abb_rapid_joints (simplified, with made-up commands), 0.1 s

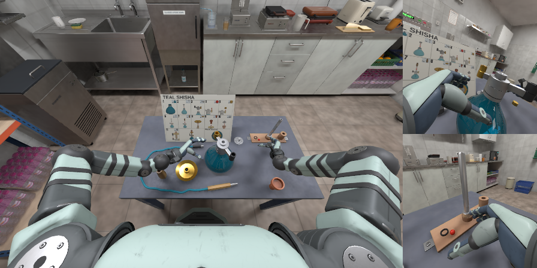R joints 86 51 23 90 -28 47 7, 550 -386 770, 69 37 -62, 47 -88 0, 81, tips 13 -9 104, 18 87 105, 3 88 105, -10 88 102. L joints 73 41 48 107 -42 7 -44, 442 -6 879, -7 -94 -32, -98 12 -15, 81, tips 13 9 104, 17 -88 105, 3 -88 105, -11 -88 103. Torso joints 737. Base. Head 0 55. Camera 127 0 1459, 57 0 -82, 0 -100 0
T_ROB_R: MoveAbsJ [86.3,51.0,22.7,90.0,-27.5,46.8,6.8], v10, fine, tool0;
T_ROB_R: g_MoveTo 80.6;
T_ROB_R: Set_thumb [12.6,-9.0,103.7];
T_ROB_R: Set_index [17.6,87.1,104.9];
T_ROB_R: Set_middle [3.5,88.1,105.3];
T_ROB_R: Set_ring [-10.5,88.1,102.2];
T_ROB_L: MoveAbsJ [73.2,40.6,48.3,107.2,-41.5,6.6,-43.8], v10, fine, tool0;
T_ROB_L: g_MoveTo 80.6;
T_ROB_L: Set_thumb [12.7,8.7,103.8];
T_ROB_L: Set_index [17.4,-87.6,104.7];
T_ROB_L: Set_middle [3.3,-87.9,105.5];
T_ROB_L: Set_ring [-10.8,-88.1,102.5];
Set_torso [736.7];
Set_base [0.0,0.0,0.0];
Set_head [0.2,54.9];

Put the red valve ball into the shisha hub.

T_ROB_R: MoveAbsJ [86.4,51.1,22.6,90.1,-27.5,46.7,6.7], v10, fine, tool0;
T_ROB_R: Set_thumb [12.6,-9.1,104.0];
T_ROB_R: Set_index [17.4,87.7,104.5];
T_ROB_R: Set_middle [3.4,88.6,105.3];
T_ROB_R: Set_ring [-10.4,88.2,102.2];
T_ROB_L: MoveAbsJ [67.0,38.3,52.2,106.9,-44.4,13.8,-41.8], v300, fine, tool0;
T_ROB_L: Set_thumb [12.7,8.8,104.0];
T_ROB_L: Set_index [17.4,-87.0,105.2];
T_ROB_L: Set_middle [3.3,-87.7,105.5];
T_ROB_L: Set_ring [-10.9,-88.1,102.5];
Set_torso [735.9];
Set_base [0.0,0.2,0.0];
